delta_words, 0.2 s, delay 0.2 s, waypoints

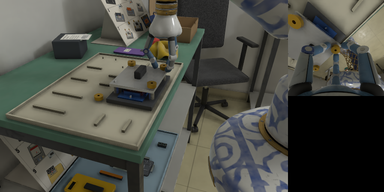R 60 274 655, 0 100 0, 99 -1 -16, 34, tips 0 -25 147, 21 12 146, -21 13 147. Base. Camera 1208, 0 51 86, 100 1 0

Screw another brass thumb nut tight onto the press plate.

R near 1 ccw 50t500500500i499500500m500500500 B500500500
